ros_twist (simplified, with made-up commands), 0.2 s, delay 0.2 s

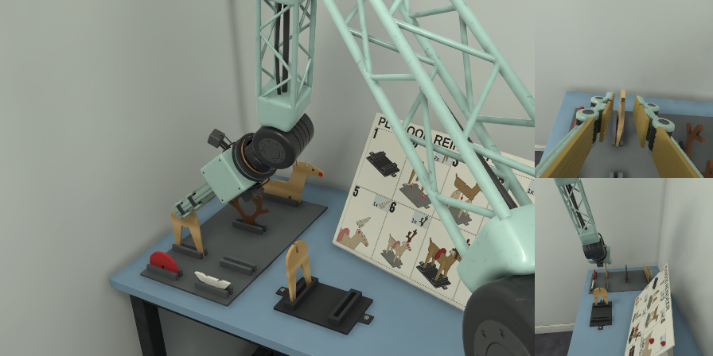R 866 -460 130, 77 -4 -63, -5 -100 0, 34. Camera -17 448 845, 53 -71 -47, -82 -56 -8

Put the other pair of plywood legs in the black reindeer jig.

twist: {linear: {x: 0.019, y: 0.000, z: -0.053}, angular: {x: 0.01, y: -0.01, z: 0.02}}
gripper: {position: 0.022}
